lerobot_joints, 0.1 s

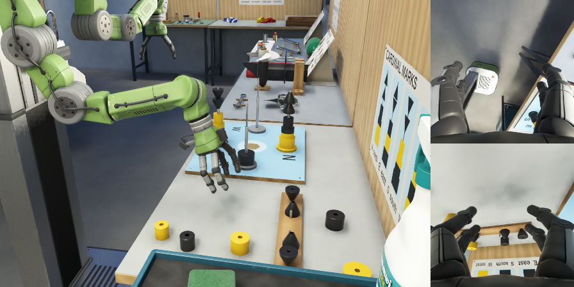R joints -7 2 15 85 144 94 81, 573 -166 88, 40 -8 -91, 20 98 0, 83, tips 18 -50 147, 18 49 146, -18 49 146, -18 -49 146. L joints 81 -12 80 46 117 152 -131, 145 622 257, 0 0 -100, 97 23 0, 126, tips 18 74 147, 18 -74 147, -18 -74 147, -18 74 147. Torso joints 804. Base. Camera 715 -1093 598, -16 90 -40, 98 17 -1
{"right_j1.pos": -7.3, "right_j2.pos": 2.1, "right_j3.pos": 14.8, "right_j4.pos": 84.8, "right_j5.pos": 144.1, "right_j6.pos": 94.3, "right_j7.pos": 80.7, "right_grip.pos": 66, "right_thumb_x.pos": 18.4, "right_thumb_y.pos": -49.7, "right_thumb_z.pos": 146.7, "right_index_x.pos": 18.4, "right_index_y.pos": 49.3, "right_index_z.pos": 146.5, "right_middle_x.pos": -18.4, "right_middle_y.pos": 49.5, "right_middle_z.pos": 146.4, "right_ring_x.pos": -18.4, "right_ring_y.pos": -49.3, "right_ring_z.pos": 146.4, "left_j1.pos": 81.5, "left_j2.pos": -11.7, "left_j3.pos": 79.8, "left_j4.pos": 46.3, "left_j5.pos": 116.8, "left_j6.pos": 151.9, "left_j7.pos": -131.5, "left_grip.pos": 100, "left_thumb_x.pos": 18.4, "left_thumb_y.pos": 74.0, "left_thumb_z.pos": 146.6, "left_index_x.pos": 18.4, "left_index_y.pos": -74.1, "left_index_z.pos": 146.5, "left_middle_x.pos": -18.4, "left_middle_y.pos": -74.1, "left_middle_z.pos": 146.5, "left_ring_x.pos": -18.4, "left_ring_y.pos": 74.1, "left_ring_z.pos": 146.5, "t1.pos": 804.0, "forward.pos": 0.0, "left.pos": 0.0, "turn_left.pos": 0.0}

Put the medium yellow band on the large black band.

{"right_j1.pos": -1.6, "right_j2.pos": 3.6, "right_j3.pos": 14.3, "right_j4.pos": 83.2, "right_j5.pos": 144.1, "right_j6.pos": 92.9, "right_j7.pos": 81.6, "right_grip.pos": 66, "right_thumb_x.pos": 18.4, "right_thumb_y.pos": -49.9, "right_thumb_z.pos": 146.7, "right_index_x.pos": 18.4, "right_index_y.pos": 49.4, "right_index_z.pos": 146.4, "right_middle_x.pos": -18.4, "right_middle_y.pos": 49.8, "right_middle_z.pos": 146.4, "right_ring_x.pos": -18.4, "right_ring_y.pos": -49.6, "right_ring_z.pos": 146.4, "left_j1.pos": 81.5, "left_j2.pos": -11.7, "left_j3.pos": 79.7, "left_j4.pos": 46.3, "left_j5.pos": 116.8, "left_j6.pos": 151.8, "left_j7.pos": -131.5, "left_grip.pos": 100, "left_thumb_x.pos": 18.4, "left_thumb_y.pos": 74.0, "left_thumb_z.pos": 146.6, "left_index_x.pos": 18.4, "left_index_y.pos": -74.1, "left_index_z.pos": 146.5, "left_middle_x.pos": -18.4, "left_middle_y.pos": -74.1, "left_middle_z.pos": 146.5, "left_ring_x.pos": -18.4, "left_ring_y.pos": 74.1, "left_ring_z.pos": 146.5, "t1.pos": 804.0, "forward.pos": 0.1, "left.pos": -0.1, "turn_left.pos": 0.0}
